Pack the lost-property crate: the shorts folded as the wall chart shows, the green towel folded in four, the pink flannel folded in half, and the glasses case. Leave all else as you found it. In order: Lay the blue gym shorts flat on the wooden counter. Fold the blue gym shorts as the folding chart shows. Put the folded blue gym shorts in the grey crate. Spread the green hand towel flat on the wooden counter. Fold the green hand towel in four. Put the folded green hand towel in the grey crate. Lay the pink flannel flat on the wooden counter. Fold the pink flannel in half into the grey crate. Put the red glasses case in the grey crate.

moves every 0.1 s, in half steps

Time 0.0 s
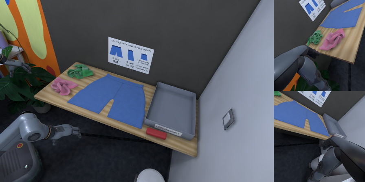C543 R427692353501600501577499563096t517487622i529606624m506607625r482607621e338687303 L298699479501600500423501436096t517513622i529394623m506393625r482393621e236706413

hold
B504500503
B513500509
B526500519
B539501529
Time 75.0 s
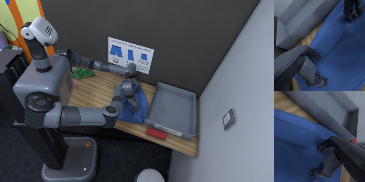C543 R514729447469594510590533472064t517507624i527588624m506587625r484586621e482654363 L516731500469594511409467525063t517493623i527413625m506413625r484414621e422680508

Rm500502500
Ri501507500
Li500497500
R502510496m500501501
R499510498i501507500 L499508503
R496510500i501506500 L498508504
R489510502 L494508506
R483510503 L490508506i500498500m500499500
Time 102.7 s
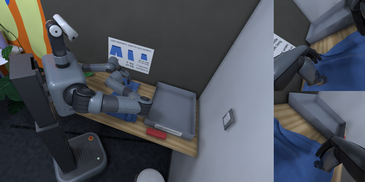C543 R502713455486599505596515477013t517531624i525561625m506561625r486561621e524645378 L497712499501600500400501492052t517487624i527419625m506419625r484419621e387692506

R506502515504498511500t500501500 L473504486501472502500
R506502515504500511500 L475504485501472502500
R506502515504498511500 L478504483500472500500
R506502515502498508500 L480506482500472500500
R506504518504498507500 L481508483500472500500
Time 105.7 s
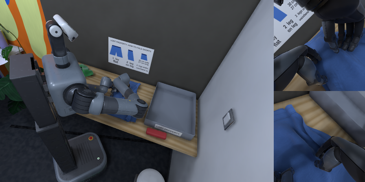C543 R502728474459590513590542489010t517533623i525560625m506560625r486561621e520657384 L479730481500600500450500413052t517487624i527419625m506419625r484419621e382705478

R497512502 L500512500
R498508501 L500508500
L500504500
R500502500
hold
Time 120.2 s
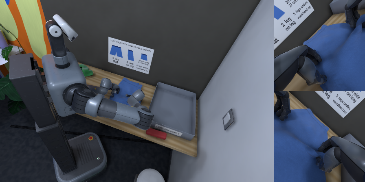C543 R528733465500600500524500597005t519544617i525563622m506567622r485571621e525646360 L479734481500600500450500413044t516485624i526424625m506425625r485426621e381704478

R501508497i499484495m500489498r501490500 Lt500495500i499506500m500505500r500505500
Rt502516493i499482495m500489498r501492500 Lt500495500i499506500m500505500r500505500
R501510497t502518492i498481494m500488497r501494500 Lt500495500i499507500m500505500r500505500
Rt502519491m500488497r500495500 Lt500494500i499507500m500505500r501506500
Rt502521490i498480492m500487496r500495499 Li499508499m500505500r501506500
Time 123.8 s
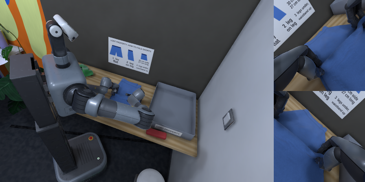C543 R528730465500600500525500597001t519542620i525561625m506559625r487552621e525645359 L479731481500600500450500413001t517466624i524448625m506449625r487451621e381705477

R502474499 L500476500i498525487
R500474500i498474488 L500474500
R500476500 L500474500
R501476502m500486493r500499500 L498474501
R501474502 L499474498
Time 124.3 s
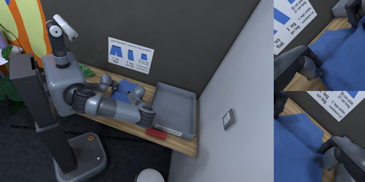C543 R528723465500600500525500597001t519542620i525561625m506559625r487551621e525640358 L479724481500600500450500413001t517466624i524449625m506449625r487451621e384705477

R500474500m500486494 L499474498
R500474500 L500474500
R500476500 L500474500
R500476500i498473488m500486493 L500476500e513500506
R500478500 L500480500
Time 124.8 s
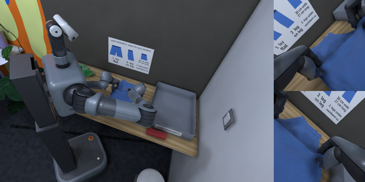C543 R528717465500600500525500597001t519542620i525561625m506559626r487551621e526636357 L479718481500600500450500413001t517466624i524449625m506449625r487451621e387705477

R500482500 L500482500
R500488500r500499500e501486502 L499486498
R500492500t503529484 L499492498
hold
hold
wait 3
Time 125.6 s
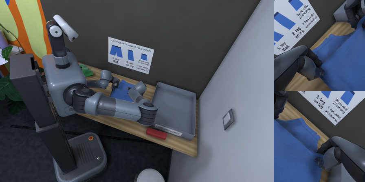C543 R528714465500600500525500597001t519542620i525560626m506559626r487551621e526633357 L479715481500600500450500413001t517466624i524449625m506449625r487451621e389706478

R500496500 L498496501
R500488500e500486500 L498486501e499486503
R500474500e500470500 L500474500e499470503
R500460500e500460500 L500462500e500460500
R500450500e499454498 L497452499e504460500
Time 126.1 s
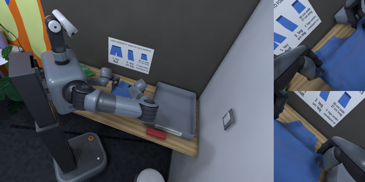C543 R528708465500600500525500597001t519542620i525560626m506559626r487551621e526628357 L479708481500600500450500413001t517466624i524449625m506449625r487451621e389701478

R500450500e499454498 L497450499e506460499
R500456500e500458500 L500456500e503460498
R502460499e500460500 L500458500e502460499
R502460499e500460500 L500458500e500460500
R500460500e500460500 L500458500e500458500
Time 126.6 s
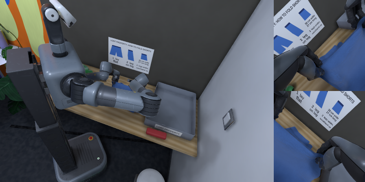C543 R528697465500600500525500597001t519542620i525560626m506559626r487551621e526616357 L479697481500600500450500413001t517466624i524449625m506449625r487451621e390690478

R499460498e500458500 L500460500e500458500
R499458498e500458500 L500458500e500458500
R500456500e500458500 L497458499e500458500
R500458500e500460500 L497458499e500458500
R500460500e500460500 L500460500e500460500
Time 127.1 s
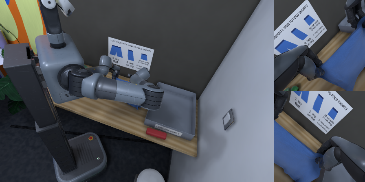C543 R528685465500600500525500597001t519542621i525560626m506559626r487551621e526605357 L479685481500600500450500413001t517466624i524449625m506449626r487452621e389679478

R500462500e500460500 L500462500e500458500
R500470500e501464502 L500470500e494458501
R500484500e501478502 L498482501e493470500
Le497488499
hold
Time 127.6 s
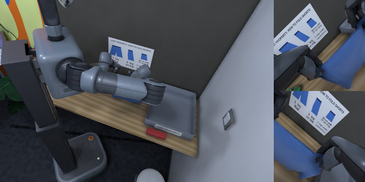C543 R528680465500600500525500597001t519542621i525560626m506559626r487551621e526598357 L479680481500600500450500413001t517466624i524449625m506449626r487452621e388670478

hold
L499498498
R499496498
hold
hold
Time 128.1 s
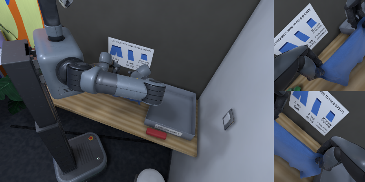C543 R528680465500600500525500597001t519542621i525560626m506559626r487551621e526598357 L479680481500600500450500413001t517466624i524449625m506449626r487452621e388670478

hold
Le504496519
L500498500e509484558
L501498502e513472585
Le516462590
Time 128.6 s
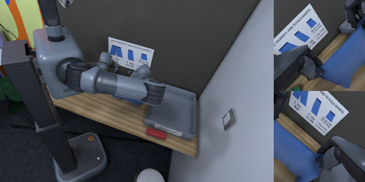C543 R528679465500600500525500597001t519542621i525560626m506559626r487551621e526598357 L479680481500600500450500413001t517466624i524449625m506449626r487452621e390667488

L499496503e519456587
Le521452583
L500496500500500500500e523448579
Le527442573
L502496499e528438567
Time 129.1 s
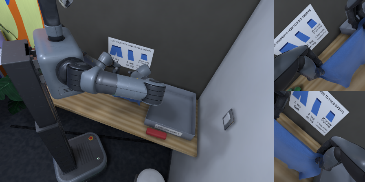C543 R528679465500600500525500597001t519542621i525560626m506559626r487551621e526598357 L479680481500600500450500413001t517466624i524449625m506449626r487452621e396654510

R501494502 L503492501e523452547
R504488502 L504486502e513478522
R506476503 L506478503
R509466504 L508468505
R513458506 L511456507
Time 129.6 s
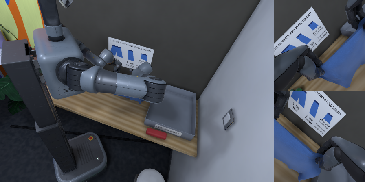C543 R530675466500600500525500597001t519542621i525560626m506559626r487551621e526595357 L481676482499600500450499413001t517466624i524449625m506449626r487452621e401647516

R515452510 L514450508e529476518
R515450510 L517448509e537446539
R517450509 L518446510e539426547
R517450509 L515446510499500498500e533426541
R517448509500498500500 L514446508e528434532
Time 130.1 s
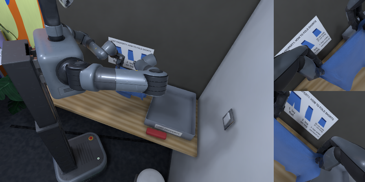C543 R535661468500600500525500597001t519542621i525560625m506559626r487551621e525586358 L485661485500600499450499413001t517466624i524449625m506449626r487452621e410634525

R515446510 L515446510500500500500e526442524
R515446510 L517446509e525444518
R517450509 L517448509e522450513
R517450509 L515448510e517450513
R515452510 L514450508e514452512
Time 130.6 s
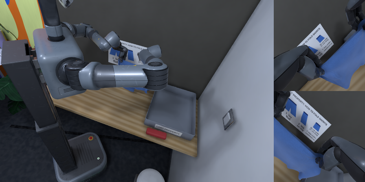C543 R539647471500600500524500597001t519542621i525560625m506559626r487551621e524579359 L490647487499600500450499413001t517466624i524449625m506449626r487452621e416619530

R514456508 L513454506e512448512
R510466506 L510464506e506456510
R506474503 L508474505e505470504
R504484502 L504484502e500482504
Le499490503
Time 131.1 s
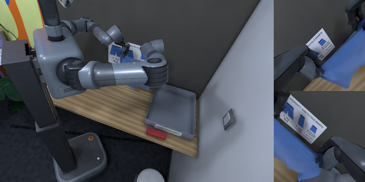C543 R541640472500600500524500597001t519542621i525560625m506559626r487551621e524576360 L492641488499600500450499413001t517466624i524449625m506449626r487452621e418609531

hold
hold
R499500498
hold
hold
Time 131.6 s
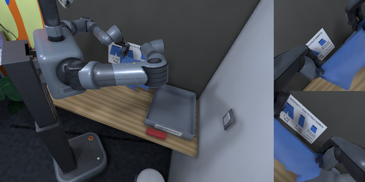C543 R541640472500600500524500597001t519542621i525560626m506559626r487551621e524576360 L492641489499600500450499413001t517466624i524449625m506449626r487452621e418609531

hold
hold
hold
hold
hold
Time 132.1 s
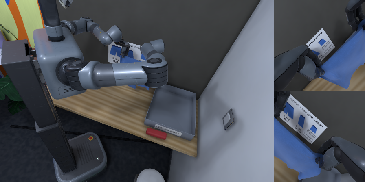C543 R541640472500600500524500597001t519542621i525560626m506559626r487551621e524576360 L492641489499600500450499413001t517466624i524449625m506449626r487452621e418609531

hold
hold
hold
hold
hold
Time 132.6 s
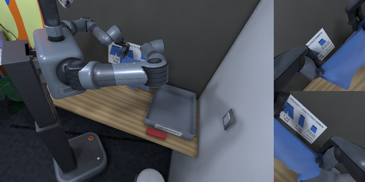C543 R541640472500600500524500597001t519542621i525560625m506559626r487551621e524576360 L492641489499600500450499413001t517466624i524449625m506449626r487452621e418609531

hold
hold
hold
hold
hold
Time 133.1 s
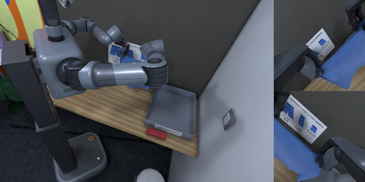C543 R541640472500600500524500597001t519542621i525560625m506559626r487551621e524576360 L492641489499600500450499413001t517466624i524449625m506449626r487452621e418609531

hold
hold
hold
hold
B500500499
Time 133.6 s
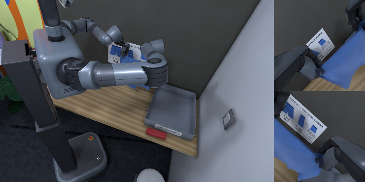C543 R541640472500600500524500597001t519542621i525560625m506559626r487551621e524576360 L492641489499600500450499413001t517466624i524449625m506449626r487452621e418609531

B499500493
B496500482
B494500468
R500496493 L499496494 B492500457
B490501447
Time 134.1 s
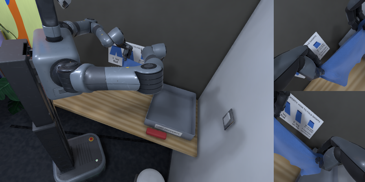C543 R545640458500600500534500594001t518542621i525560625m506559626r487551621e518576350 L498641479499600500442499419001t517466624i524449625m506449626r487452621e426609529

L501498495 B488501439
B487501433
B486501429
R497498499m500485493 L497498499 B485501424
R498498497500502500500 B484501421
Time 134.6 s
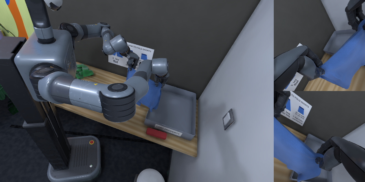C543 R548640421500600500555500584001t518542621i525560625m506559626r487551621e494576321 L507641453499600500424499434001t517466624i524449625m506449626r487452621e451609517

R498498497 B484501420
Ri498473488 B484501421
L497498499 B485501424
Rt505530484r500499500 B486501429
B488501436
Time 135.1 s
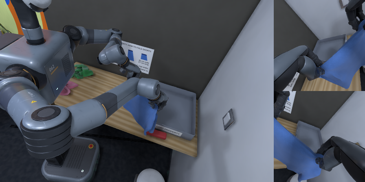C543 R538640373500600500578500562001t517541621i525559626m506559626r487551621e459576296 L508641416499600500408500461001t518466624i524448625m506449625r487452621e474609497

B489501443
B490501452
R501500502i498473488m500484492 L499498503 B492501463
R500500504t505531483 B495500474
Rr500498499 L501500506 B497500486
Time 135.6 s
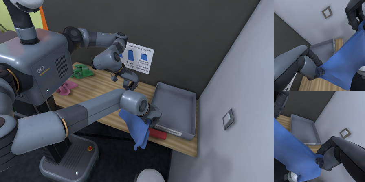C543 R528640352500600500587500550001t516541621i525559626m506559626r487551622e436576287 L505640399500600500403500475001t518466624i524448625m506449625r487452621e484609482

R503500505 B501500495
R503500505500498500500 B510500500
B523500501
B536500500
B546500499
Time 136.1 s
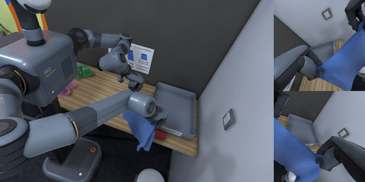C543 R538640351501600500586499551001t516541621i525559626m506559626r487550621e444577285 L515640397500600500403500475001t518466624i524448625m506449625r487452621e493609480

B553500498
L506502499 B557500499
R500498500 B557500499
B552500499
B545500499
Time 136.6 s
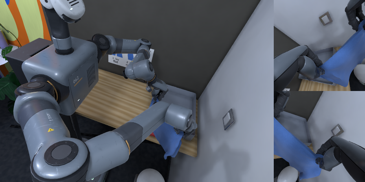C543 R568641342500600501586500550001t516541621i525559626m506558626r487550621e472576277 L545641388499600500403499475001t518466624i524448625m506449625r487452621e521609472

B535500500
B522500500
B509500501
B505500509
B509500523
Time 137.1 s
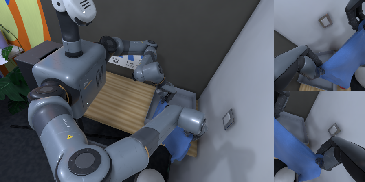C543 R576640341500600501586499551001t516541621i525559626m506558626r487550621e483577274 L552640387499600500403500474001t518466624i524448625m506449625r487452621e531609469

R498498504 B515501541
L510504506 B521501555
R515508505 B526502564
R509502507498500501500 B529502569
Rt505532483 B530502570
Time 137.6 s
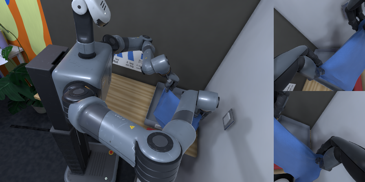C543 R596641373500600500572500569001t517541621i525559626m506558626r487550621e517577285 L563641412499600500412499453001t518466624i524448625m506449626r487452621e524609486

B528502566
B525502560
Rt505532483 B521501550
B516501536
R499498494i498472487m500484492 L498498497 B509500520
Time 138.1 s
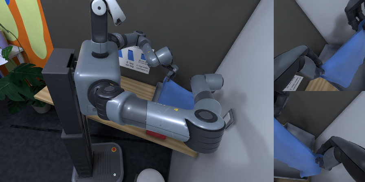C543 R607641401500600500558500581001t517541621i525559626m506558626r487550621e549576303 L567641434499600500422499438001t517466624i524448625m506449626r487452621e513609501

L496496493
hold
Rr500499500
hold
hold
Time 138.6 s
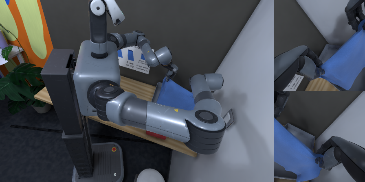C543 R607640402500600500558500582001t517541622i525559626m506558626r487549621e550576304 L567640434499600500422500437001t517466624i524448625m506449626r487452621e513609501

R504502502
hold
hold
hold
hold
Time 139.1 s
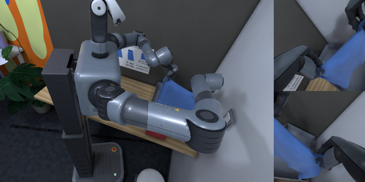C543 R607640402500600500557500582001t517541622i525559626m506558626r487549621e550576304 L567640435499600500422500437001t517466624i524448625m506449626r487452621e513609501

hold
hold
hold
hold
hold
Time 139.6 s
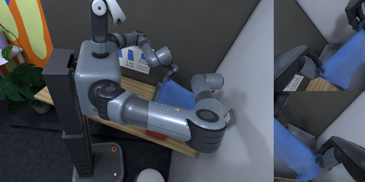C543 R607640402500600500557500582001t517541622i525559626m506558626r487549621e550576304 L567641435499600500422499437001t517466624i524448625m506449626r487452621e513609501

hold
hold
hold
hold
hold
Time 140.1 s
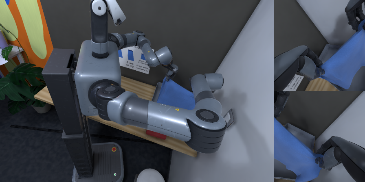C543 R607640402500600500557500582001t517541622i525559626m506558626r487549621e550576304 L567641435499600500422499437001t517466624i524448625m506449626r487452621e513609501

hold
hold
hold
hold
hold
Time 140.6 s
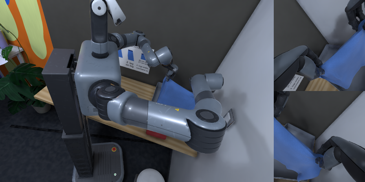C543 R607640402500600500557500582001t517541622i525559626m506558626r487549621e550576304 L567641435499600500422499437001t517466624i524448625m506449626r487452621e513609501

hold
hold
hold
hold
hold
